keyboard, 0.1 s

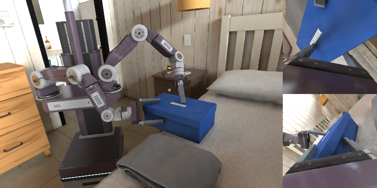R 57 410 791, 100 1 3, 2 57 -82, 110. L 193 407 859, 3 83 -56, 16 55 82, 110. Camera 1025, -3 37 93, 100 8 0

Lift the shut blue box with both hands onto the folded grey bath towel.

R> r12 L> d1 r11 x1
